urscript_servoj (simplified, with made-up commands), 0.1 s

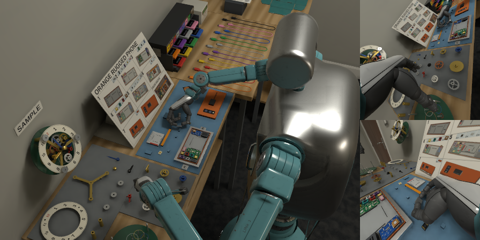R joints 32 38 -40 79 100 -48 -10, 484 -144 14, -30 69 -67, 92 39 0, 7, tips 18 31 107, 18 62 108, 6 44 65. L joints 22 73 -20 123 76 -59 -3, 422 302 149, 0 0 -100, -77 64 0, 96, tips 15 12 123, 21 -106 124, 4 -106 125. Torso joints 317. Base. Camera 88 891 1253, 24 -64 -73, -94 -34 -1
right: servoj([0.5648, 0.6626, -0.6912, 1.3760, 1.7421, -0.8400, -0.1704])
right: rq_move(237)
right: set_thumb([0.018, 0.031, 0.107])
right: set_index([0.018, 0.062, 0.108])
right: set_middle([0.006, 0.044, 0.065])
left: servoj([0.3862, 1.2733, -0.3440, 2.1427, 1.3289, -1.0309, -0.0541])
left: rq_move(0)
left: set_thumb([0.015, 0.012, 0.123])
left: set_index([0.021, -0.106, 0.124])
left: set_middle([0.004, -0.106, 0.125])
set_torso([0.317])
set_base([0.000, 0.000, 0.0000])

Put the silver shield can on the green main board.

right: servoj([0.5882, 0.6853, -0.7032, 1.4265, 1.7156, -0.8577, -0.1223])
right: rq_move(255)
right: set_thumb([0.017, 0.034, 0.105])
right: set_index([0.019, 0.057, 0.107])
